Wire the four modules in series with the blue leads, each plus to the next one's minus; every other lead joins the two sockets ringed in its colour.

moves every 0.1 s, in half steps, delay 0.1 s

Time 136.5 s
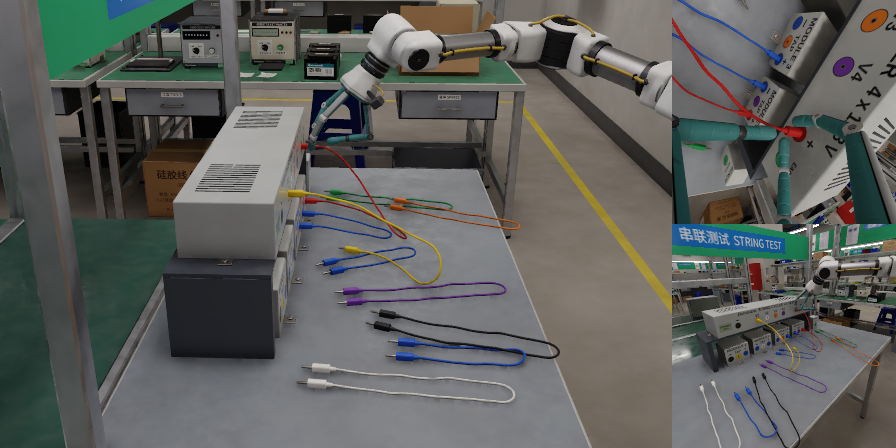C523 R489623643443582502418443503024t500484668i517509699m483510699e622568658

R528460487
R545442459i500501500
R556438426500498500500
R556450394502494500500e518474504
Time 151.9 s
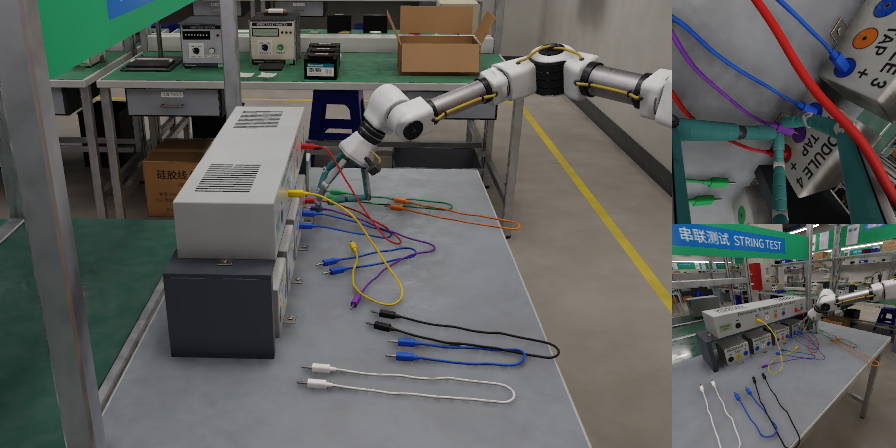C523 R488661650444583501417444501011t500484668i509497695m491497695e620583659

R474490497
R468490498e461498468
R464490498
R474492497
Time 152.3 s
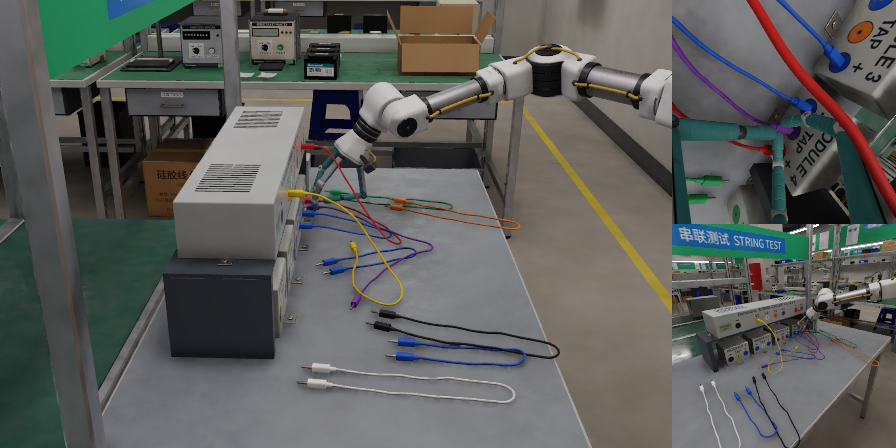C523 R485661650444583501417444501013t500484668i510493694m491494693e616582655

R480490496
hold
hold
hold
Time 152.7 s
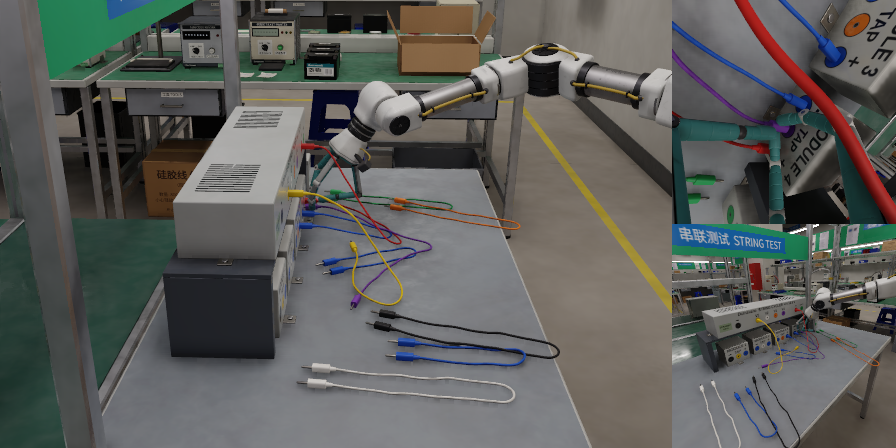C523 R483660650445583501417445501016t500484668i510490693m491490692e615582654

hold
R492494497
R488494497
hold
hold
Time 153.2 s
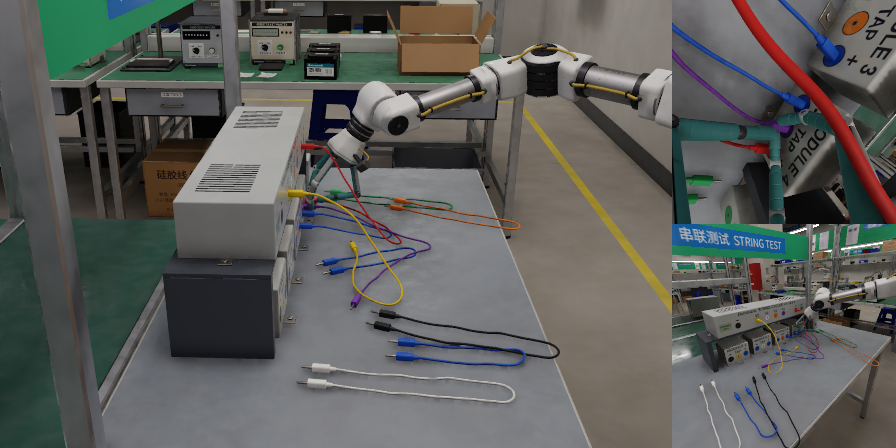C523 R483660650445583501417445501017t500484668i510489692m491490692e614582653

hold
R490494495
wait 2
R500496496500500504500
R511498495
R519500494
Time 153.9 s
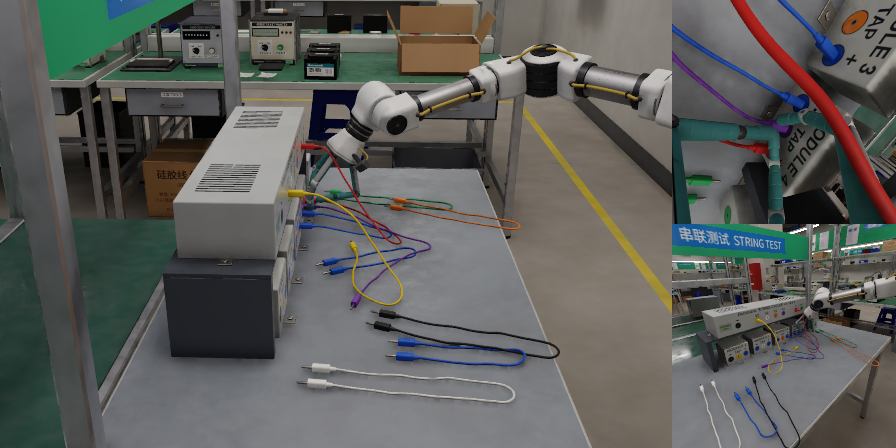C523 R483660650444583501417444501017t500484668i510489692m491490692e615582654

R525502495
R521502494
R515500496
hold
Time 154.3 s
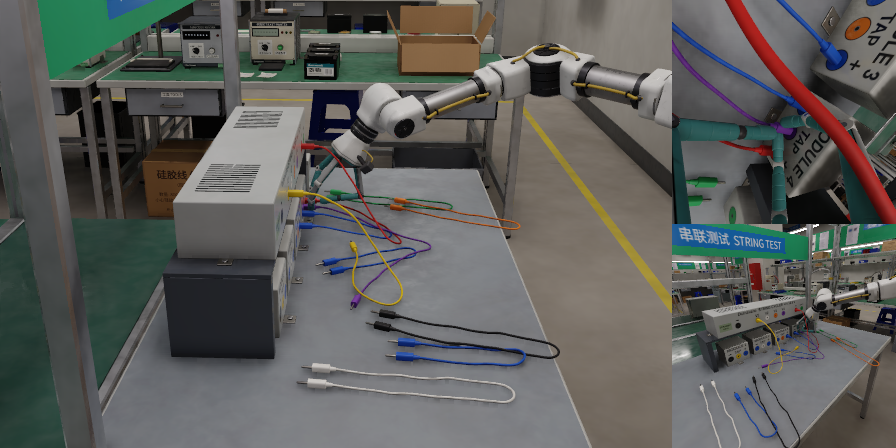C523 R485661650443582501418443501011t500484668i509497695m490498695e618583656

hold
hold
Ri508505500m493505500
Ri512507498m488507498
Ri511506496m489505496
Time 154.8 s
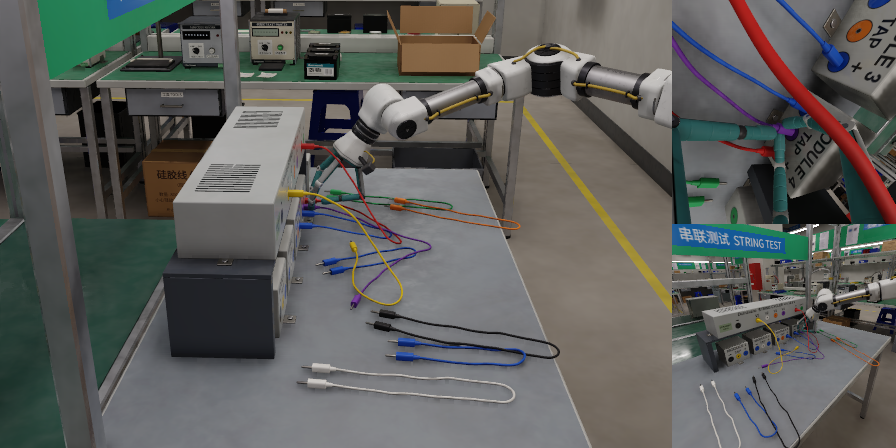C523 R486661650443582501418443501013t500484668i511500695m488500694e618583657

Ri512507500m488507500
Ri502505504m498505504
Ri496503505m505503505
Ri494501505m506501505
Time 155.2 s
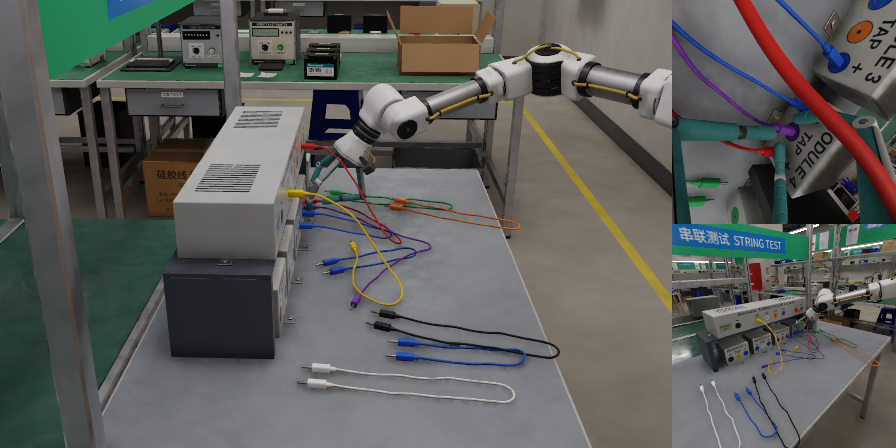C523 R486661650443582501418443501031t500484668i523509696m477509695e618583657

Ri496501503m504501503
hold
hold
R514476498
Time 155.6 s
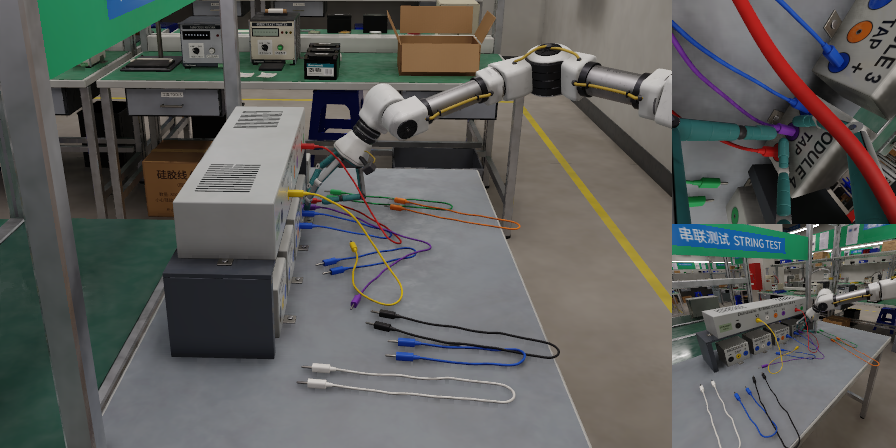C523 R486661650443582501418443501025t500484668i517510699m482510699e618583657

R527452497
R543414497
R551386496e545456529
R553364494
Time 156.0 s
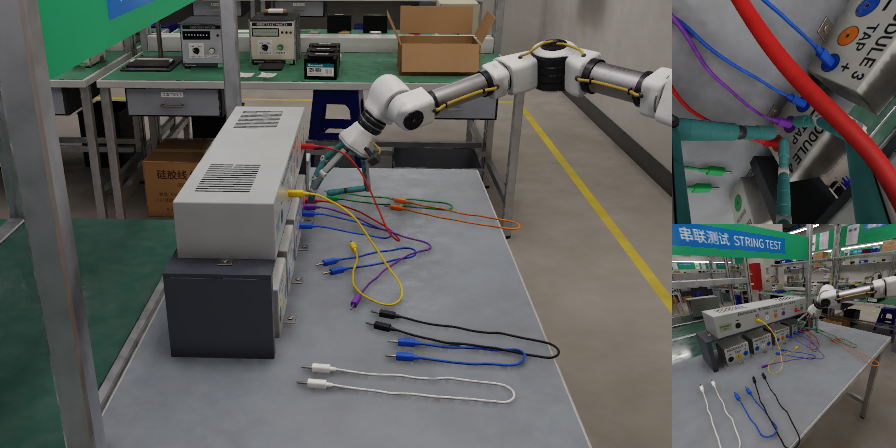C523 R491649650443582501418443501025t500484668i517510699m482510699e623579661

R551354494502498498500
R547350491502488496500
R548352485505476494500
R552364468505462491500e520454504
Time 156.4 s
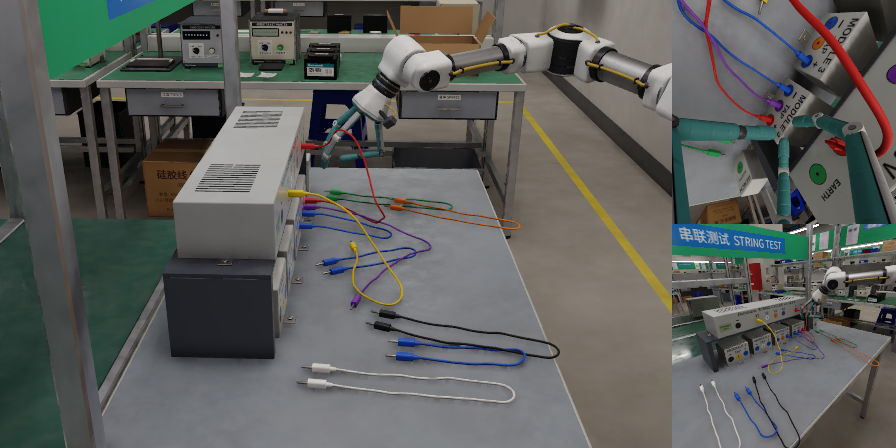C523 R497629649444583499417444497024t500484668i517510699m482510699e630571664

R559382444505454489500e516454498
R561412420505450489500
R561444404505448489500
R558472398508448487500
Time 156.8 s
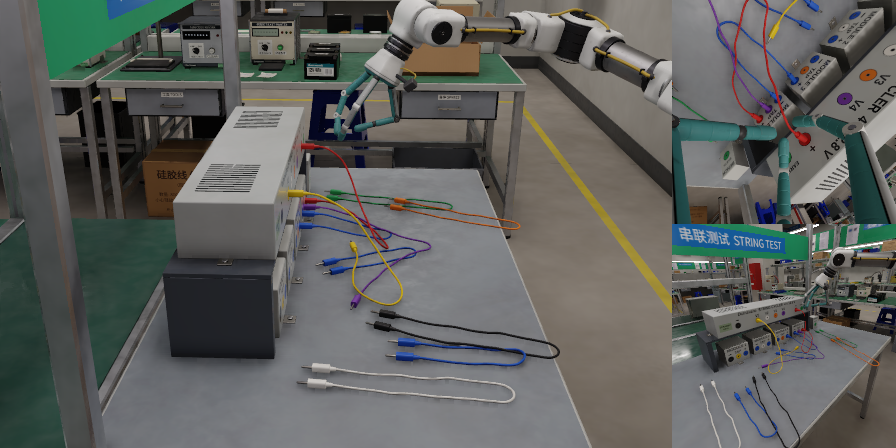C523 R507614638450586488418449475025t500484668i517510699m482510699e633565664

R554490393508448487500
R552500393508448487500e487492489
R550510391506448487500e483494486
R548522393505448489500e476492483
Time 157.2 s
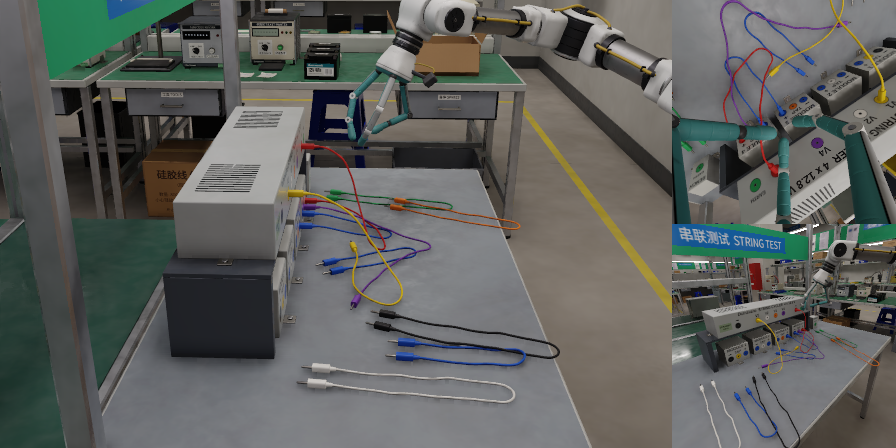C523 R516614619462590478427456448025t500484668i517510699m482510699e632563663

R542536390506448487500
R536552389507448489500
R532570391507448489500
R528588392505452489500
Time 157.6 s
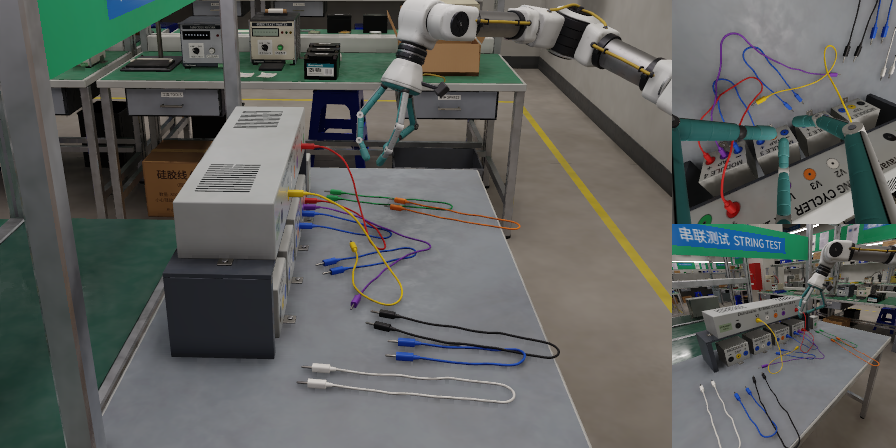C523 R522622604473592473439462430025t500484668i517510699m482510699e626563659

R521598400505456491500e447528468
R518592411503470492500e457526473
R514576429e466520478
R511548455
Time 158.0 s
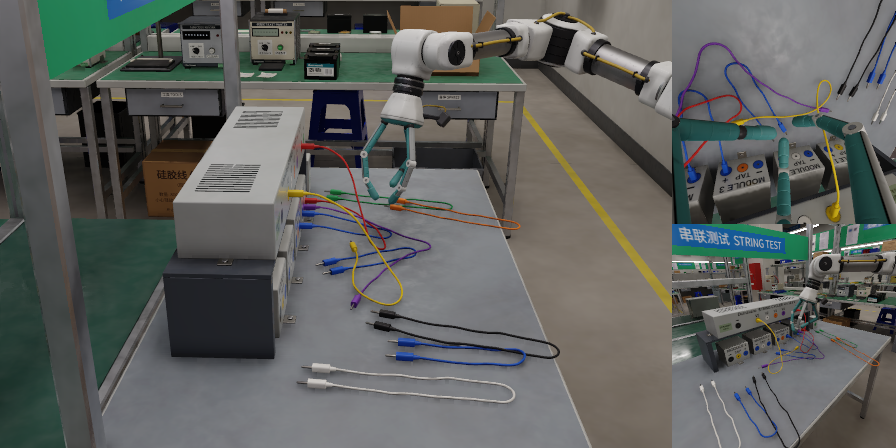C523 R526637589483594471452466419025t500484668i517510699m482510699e619567655

hold
hold
hold
hold
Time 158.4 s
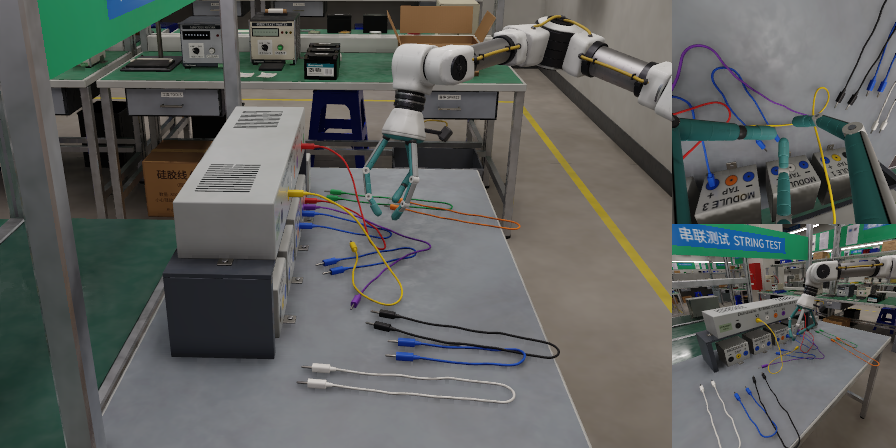C523 R526639587483594471452466419025t500484668i517510699m482510699e619568655

R502498498
R502500498
R500514496
R501534494
R499564490
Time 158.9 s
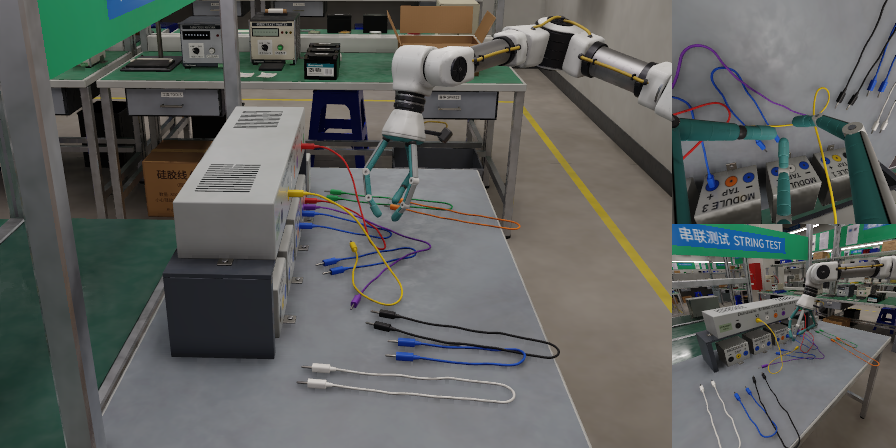C523 R526642587483594471452466419025t500484668i517510699m482510699e618568655

R497586488
R497602488e483542494
R497606488e485542494
R497596492500498502500e487538494
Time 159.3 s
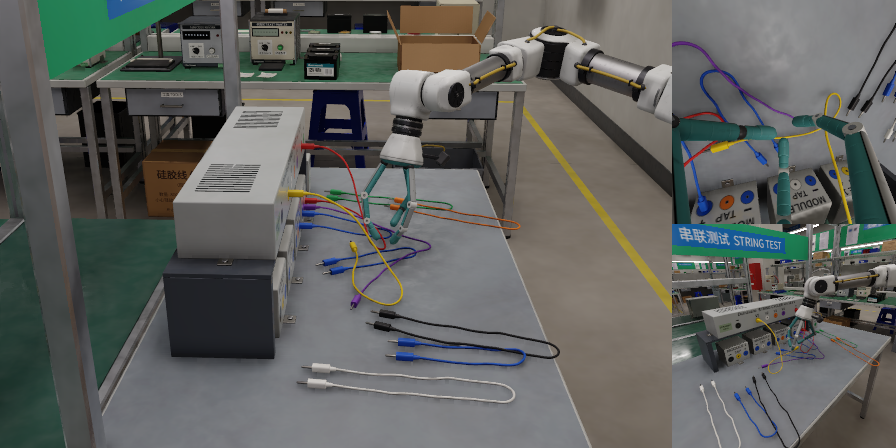C523 R525658586483594471452466419025t500484668i517510699m482510699e616574654

R501582494
R500560496
R502544496
R500526496
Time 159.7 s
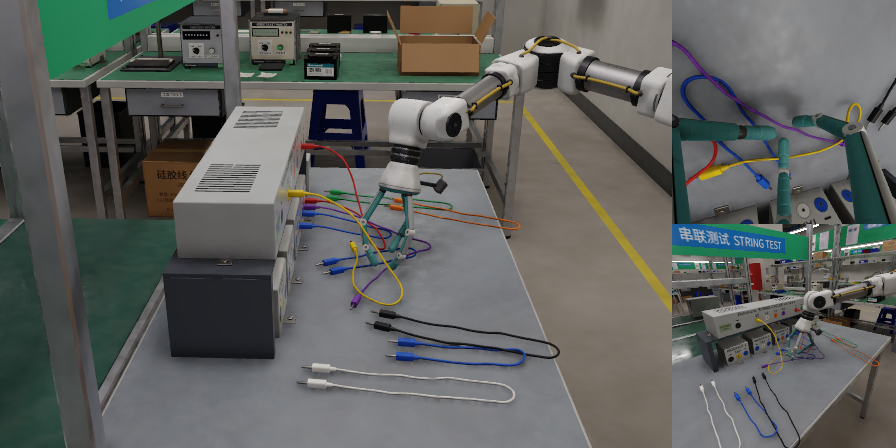C523 R525667585483594471453466418025t500484668i517510699m482510699e615579653

R506514499
R523504507
R546504517i501500501m501500501
R566504525i503498501m502499501
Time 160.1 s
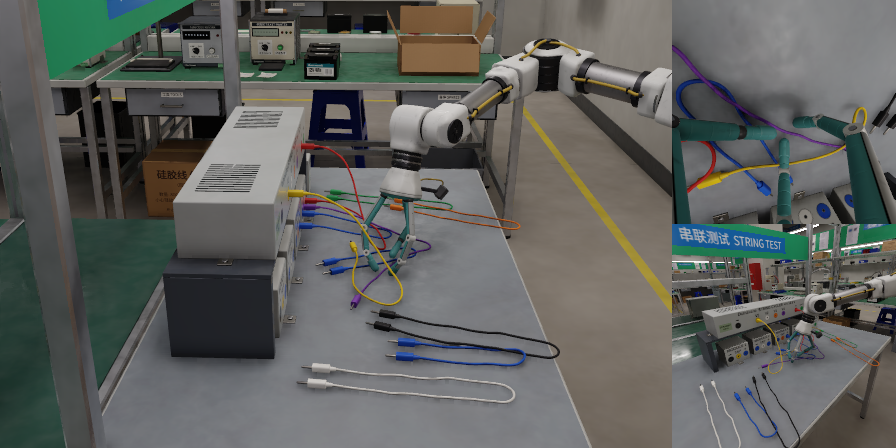C523 R527669586482594470453466418026t500484668i516512699m482512699e616580655

R577504533i504496502m503497501e559504549
R579504533i505494501m504494500e561502547
R583504533i505493501m504491499e567500548
R588506538i505491500m502491498
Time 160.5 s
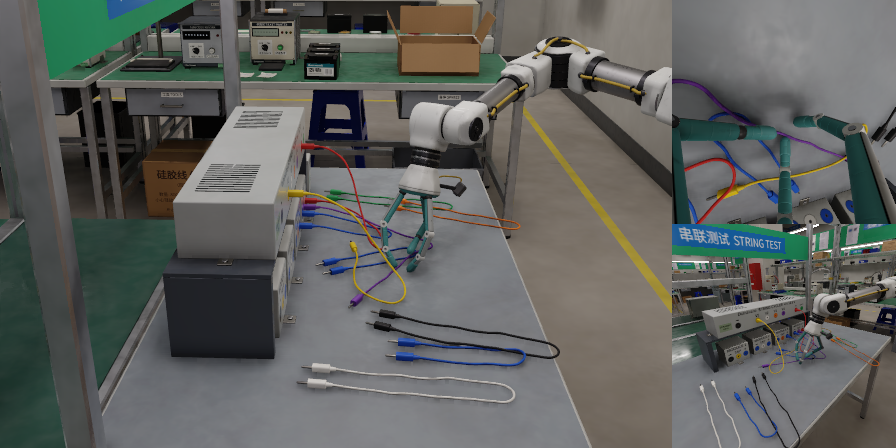C523 R539668591482594470453465419023t500484668i518510700m485509700e626580663

R594506543
R597506549
R601506549
R601506551
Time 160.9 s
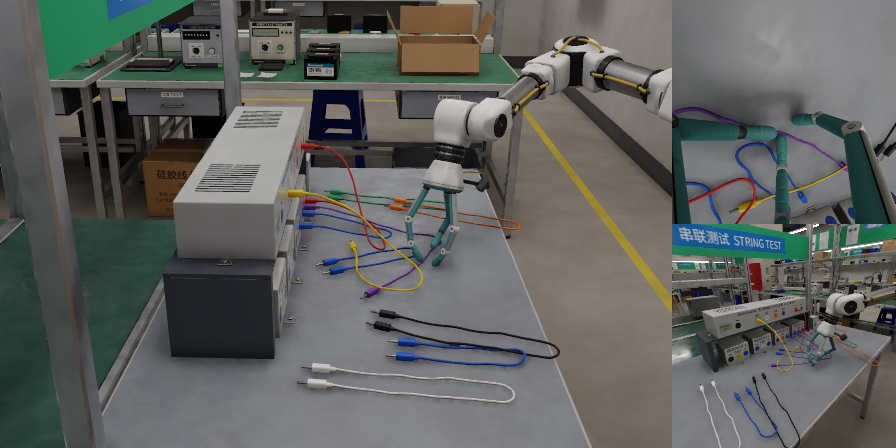C523 R551668598482594470453465419022t500484668i518508700m485505699e639581670

R595506547
R563504531
R527494511
R500470496
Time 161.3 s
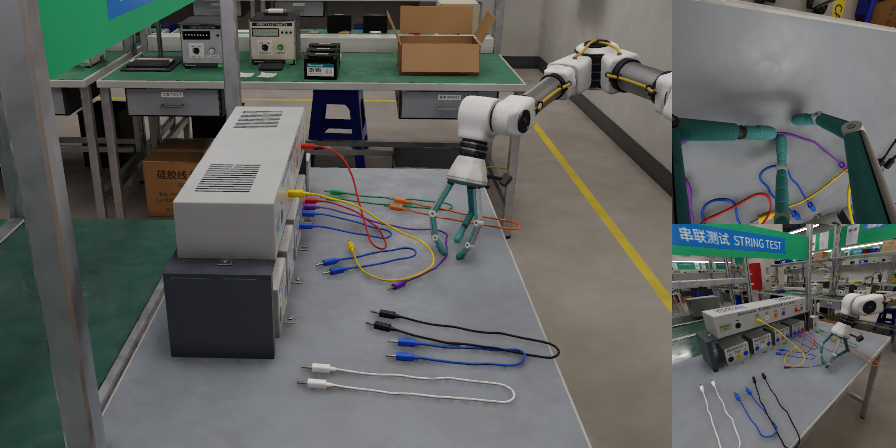C523 R562668603482594470453465419022t500484668i519507700m485504699e650584675

R487438489500502498500i497505500m496511501e489478495
R474404479496506504500i494510499m497509501e489466493
R461386472491510507500i496506499m498505501e487468492
R452402464489514511500e485476492
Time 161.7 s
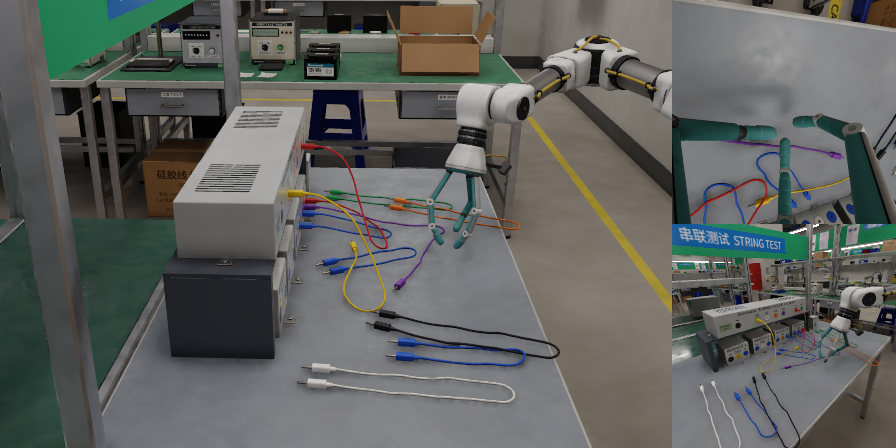C523 R558657601480593469452463420025t500484668i516513699m482512700e649580674

R446426460487516511500i502498500e477482489
R442446459485518510500
R442456459485518512500
R433464452482520514500
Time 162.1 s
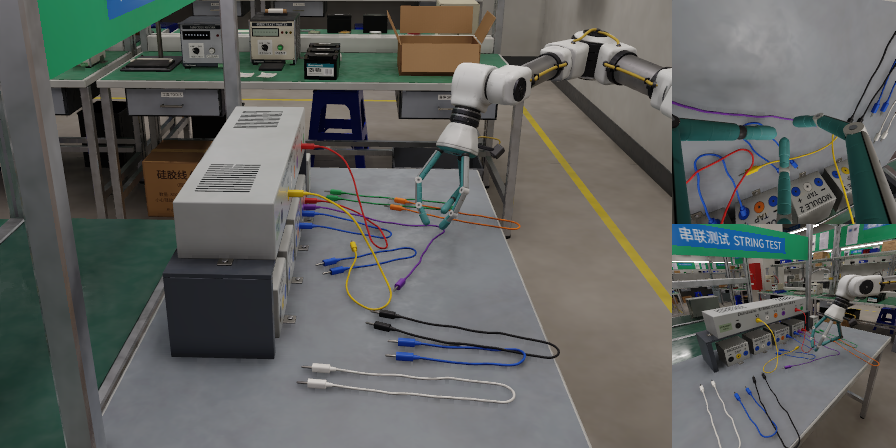C523 R549647595473589464447455428025t500484668i517511699m483511700e645577672

R425470449480522516500
R431478452482520514500
R446486460485516512500
R469492474
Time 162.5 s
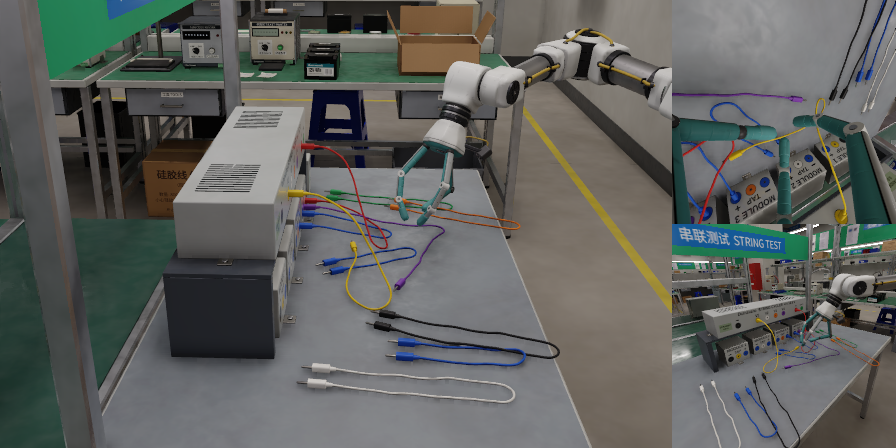C523 R537643588462584460443445438025t500484668i517511699m483511700e639577670

hold
hold
hold
hold
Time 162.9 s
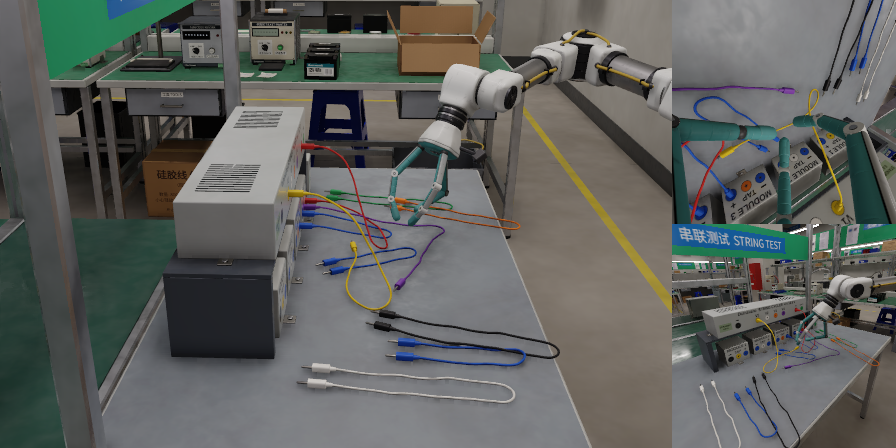C523 R535642586460582459443443441025t500484668i517511699m483511700e639577670

R498512484500496500500
R495528471500488500500
R489550453500476500500e458508479
R486566442500466500500e443512470
R485580438500462500500e434518462
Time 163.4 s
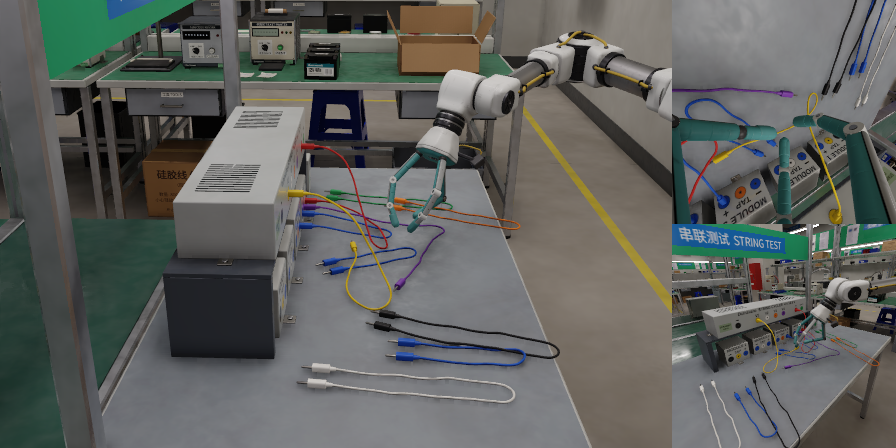C523 R534647582463582456448443437025t500484668i517511699m483511700e633578667

R485590438500462500500e436526463
R489590451500472500500e443532466
R494584465e460532476
R498566480
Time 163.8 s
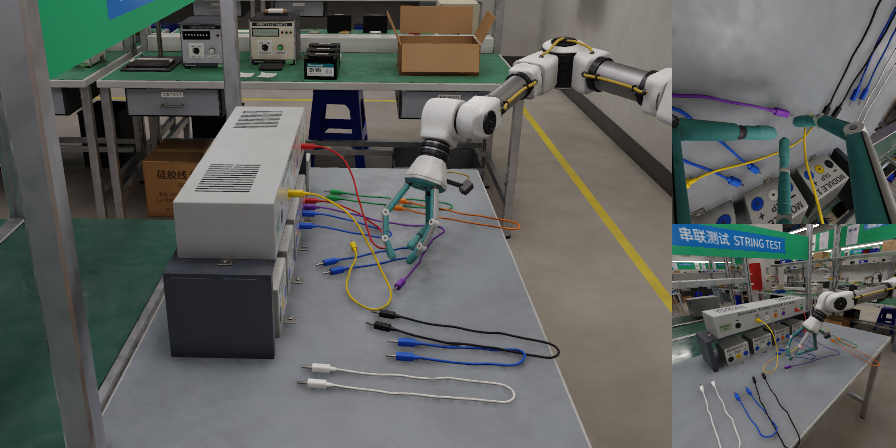C523 R532661573472582450460443429025t500484668i517511699m483511700e624582662

R501548490
R503528494
hold
hold
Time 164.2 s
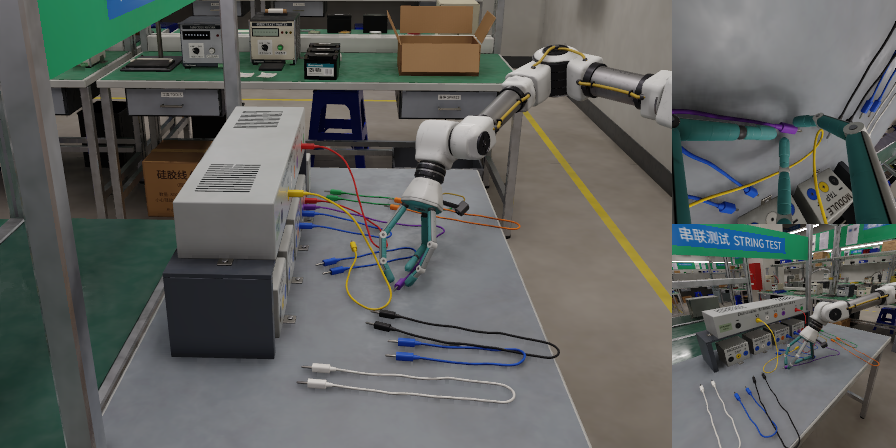C523 R532669571473582449461443428025t500484668i517511699m483511700e623584661

hold
hold
Ri489493496m512493496
hold
Ri489493496m511492496
